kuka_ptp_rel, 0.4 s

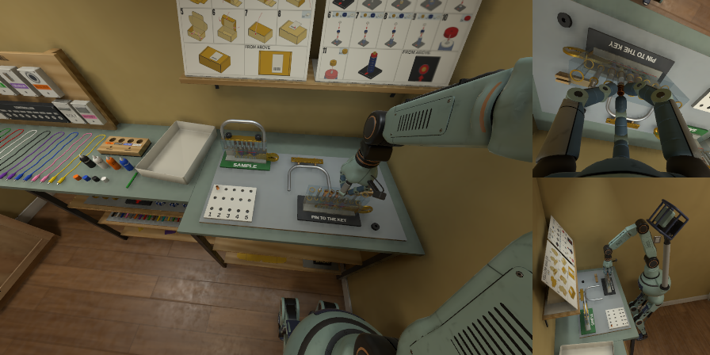R joints 2 7 117 0 48 -80, 391 -14 169, 1 0 -100, 20 98 0, 12, tips 0 -15 146, 12 6 146, -12 7 145. Torso joints 274. Base. Camera 46 217 665, 60 6 -80, 10 -100 0

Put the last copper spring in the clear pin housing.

PTP_REL {A1 -0.14, A2 -1.10, A3 -0.81, A4 -0.03, A5 1.91, A6 0.17}
GRIP(20.4)
SET_thumb({thumb_x 0.0, thumb_y -3.2, thumb_z 1.0})
SET_index({index_x 4.3, index_y 2.2, index_z 1.0})
SET_middle({middle_x -3.0, middle_y 2.2, middle_z 1.0})
